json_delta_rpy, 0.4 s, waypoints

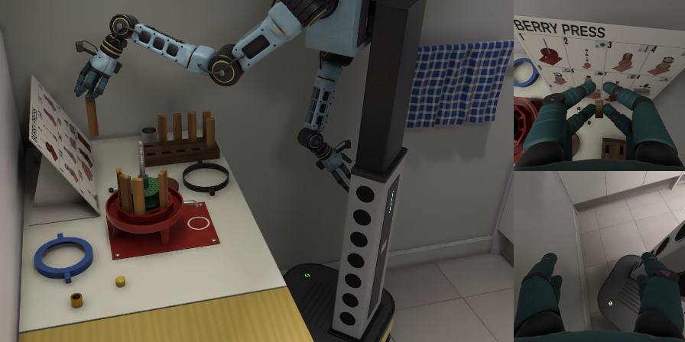R 45 -188 699, -51 -47 -72, -56 82 -13, 112, tips 19 -66 131, 19 66 131, -19 66 131, -19 -66 131. L 638 431 1106, 37 43 -82, 77 -64 1, 8, tips 19 12 131, 19 -12 131, -19 -11 130, -19 11 130. Base. Camera -548 1636 1857, 40 -76 -52, -88 -48 3

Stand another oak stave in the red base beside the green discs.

{"right": {"position": {"x": -0.2, "y": 0.2, "z": 0.1}, "ring": {"ring_x": 0.0, "ring_y": 0.1, "ring_z": 0.0}}, "left": {"position": {"x": -34.2, "y": 107.9, "z": 73.6}, "rotation": {"roll": -0.1, "pitch": -0.4, "yaw": 3.8}, "thumb": {"thumb_x": 0.0, "thumb_y": -0.1, "thumb_z": 0.0}, "index": {"index_x": 0.0, "index_y": -0.4, "index_z": 0.0}, "middle": {"middle_x": 0.0, "middle_y": 16.4, "middle_z": -7.9}, "ring": {"ring_x": 0.0, "ring_y": -16.5, "ring_z": -7.9}}, "base": {"forward": 0.1, "left": 0.0, "turn_left": 0.0}}
